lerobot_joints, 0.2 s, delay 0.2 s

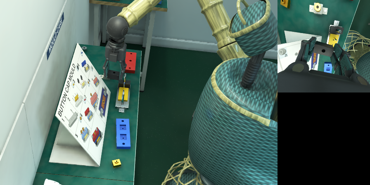R joints 132 27 64 115 -57 -73 -30, 589 9 137, 0 0 -100, -97 -25 0, 56. Torso joints 435. Camera 86 1070 1099, 25 -70 -67, -90 -42 10
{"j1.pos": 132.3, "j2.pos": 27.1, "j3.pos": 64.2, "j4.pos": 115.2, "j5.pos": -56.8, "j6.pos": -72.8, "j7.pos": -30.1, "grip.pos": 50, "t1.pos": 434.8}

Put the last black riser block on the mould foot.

{"j1.pos": 132.7, "j2.pos": 23.8, "j3.pos": 68.1, "j4.pos": 120.2, "j5.pos": -55.5, "j6.pos": -70.7, "j7.pos": -29.4, "grip.pos": 41, "t1.pos": 434.0}
